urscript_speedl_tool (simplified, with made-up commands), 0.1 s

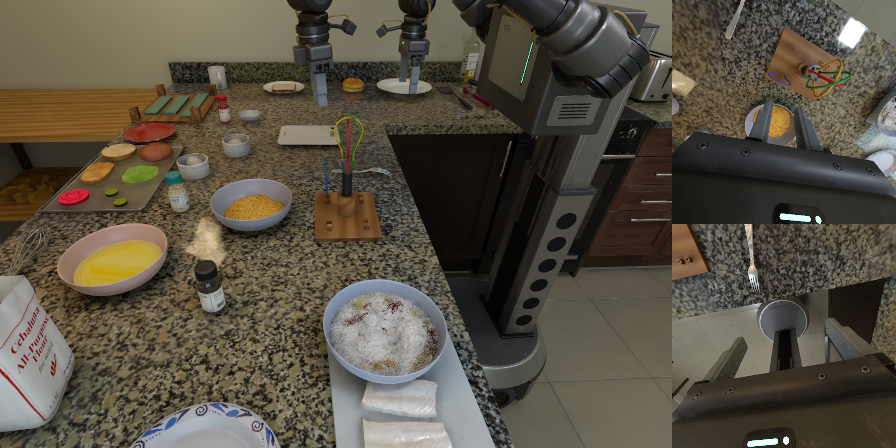R 208 304 1134, 0 100 0, -9 0 100, 110. L -33 269 869, 9 100 2, 28 0 -96, 30. Camera 559, 1 58 82, 100 -1 0

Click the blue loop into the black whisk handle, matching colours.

right: speedl(in_tool([0.000, 0.000, 0.000, 0.00, 0.00, 0.00]), a=5)
right: rq_move(0)
left: speedl(in_tool([-0.014, -0.050, 0.047, -0.08, -0.03, 1.54]), a=5)
left: rq_move(186)
